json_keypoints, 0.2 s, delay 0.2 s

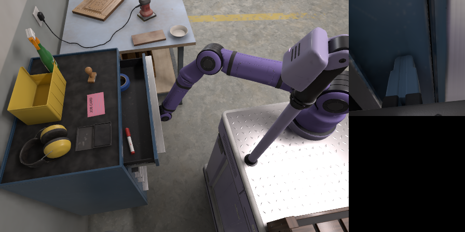R 489 723 18, 0 100 0, -1 0 -100, 0. Camera -144 567 1004, 52 -7 -85, -16 -99 -1
{"arm": {"points": [488.9, 603.4, 17.7, 488.9, 723.4, 28.0, 488.7, 723.4, 8.0]}}

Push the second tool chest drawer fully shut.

{"arm": {"points": [489.5, 554.2, 16.2, 489.7, 674.2, 26.3, 489.5, 674.2, 6.3]}}
